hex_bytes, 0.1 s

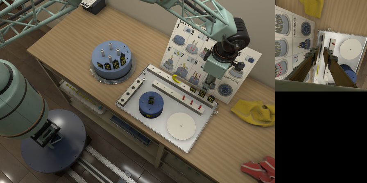R 304 896 509, 0 100 0, -59 0 -81, 21. Base. Camera 1044, -2 88 47, 100 3 0

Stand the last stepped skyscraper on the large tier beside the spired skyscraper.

8057FC86B800800800E17800800800
